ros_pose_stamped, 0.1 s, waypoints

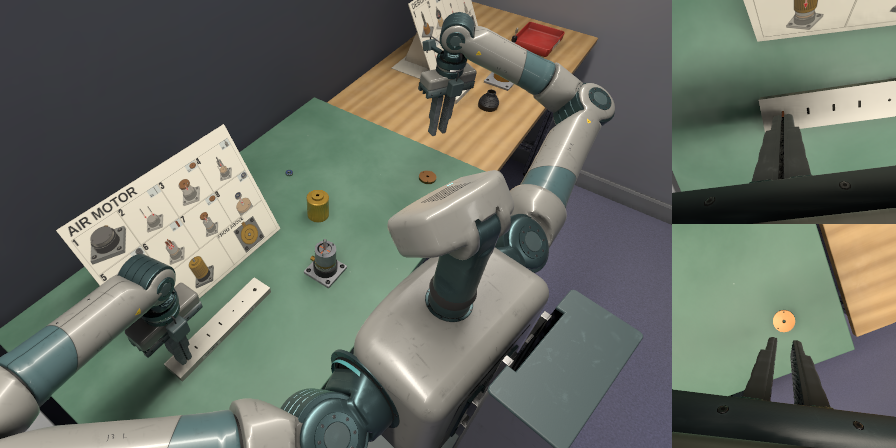R 443 -519 1036, 0 0 -100, -37 -93 0, 19. L 426 294 906, 0 1 -100, 17 -99 -1, 2. Camera -106 389 1802, 48 -47 -74, -69 -72 1
right_pose: {position: {x: 0.4428, y: -0.5185, z: 1.0361}, orientation: {x: -0.982, y: 0.188, z: 0.001, w: 0.002}}
right_gripper: {position: 0.0189}
left_pose: {position: {x: 0.4256, y: 0.2938, z: 0.9059}, orientation: {x: -0.996, y: -0.086, z: -0.001, w: 0.003}}
left_gripper: {position: 0.0017}

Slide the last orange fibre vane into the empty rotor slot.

right_pose: {position: {x: 0.4427, y: -0.5187, z: 1.0366}, orientation: {x: -0.983, y: 0.184, z: 0.002, w: 0.000}}
left_pose: {position: {x: 0.4259, y: 0.2940, z: 0.9138}, orientation: {x: -0.996, y: -0.086, z: -0.001, w: 0.002}}
left_gripper: {position: 0.0005}
